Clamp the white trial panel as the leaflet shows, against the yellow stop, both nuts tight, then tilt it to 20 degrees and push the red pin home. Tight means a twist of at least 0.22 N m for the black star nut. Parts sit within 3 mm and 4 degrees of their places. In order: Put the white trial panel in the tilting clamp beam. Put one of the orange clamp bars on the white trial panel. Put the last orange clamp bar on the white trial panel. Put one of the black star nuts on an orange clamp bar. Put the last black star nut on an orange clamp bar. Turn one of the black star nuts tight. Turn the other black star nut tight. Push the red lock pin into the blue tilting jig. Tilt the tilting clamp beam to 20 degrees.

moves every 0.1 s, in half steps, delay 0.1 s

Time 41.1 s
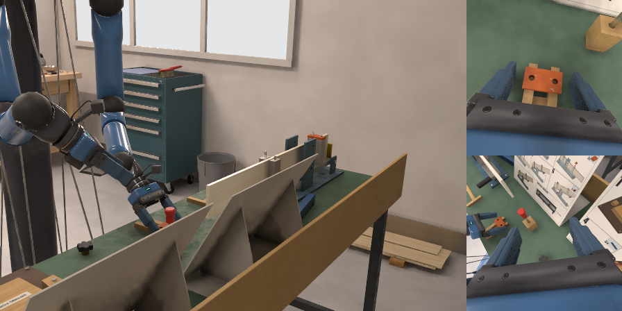C516 R444588517569564533543500410080e361571562 L458651588563564457444500417088e397584684

hold
hold
hold
hold
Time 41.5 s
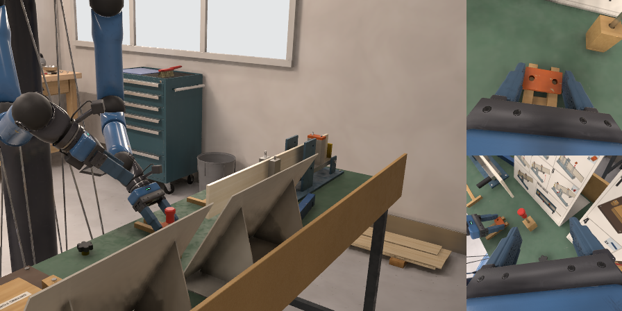C516 R444588517569564533543500410080e361571562 L458651588563564457444500417061e397584684

hold
hold
R497510503476486497484 L493470504
R495520506452470494500 L488444510
R494526508438458494500 L494442523499494504500
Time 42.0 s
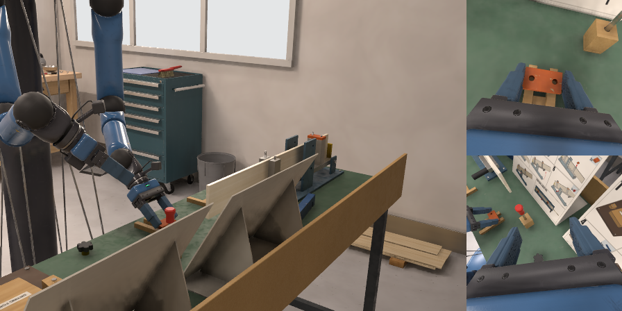C516 R444590517568567530550488414080e361571562 L457646589563565457444500417061e396585686

R491530511427450495500 L507450538500486508500
R490532509426446497500 L528456558502476514500
R492532509427442501500 L548460575504466520500
R493530506428440503500 L556462581504460520500
